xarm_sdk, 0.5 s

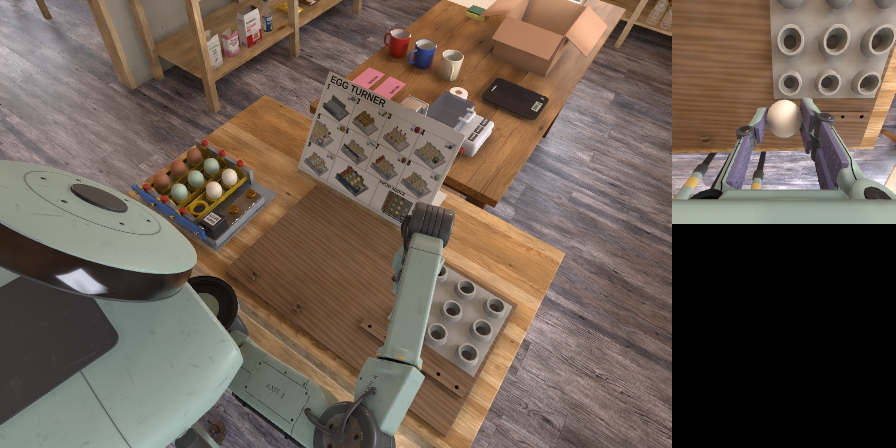R 594 -189 142, 0 -1 -100, 16 -99 1, 40. Base. Camera 144 -388 985, 44 41 -80, 73 -68 4
arm.set_servo_cartesian([593.6, -188.6, 142.5, 179.4, -0.2, 9.4])
arm.set_gripper_position(287)
base.move(0.0, 0.0, 0.0)

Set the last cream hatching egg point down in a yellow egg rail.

arm.set_servo_cartesian([555.7, -60.7, 141.9, 180.3, -0.2, 10.4])
arm.set_gripper_position(268)
base.move(-0.1, -0.1, 0.0)
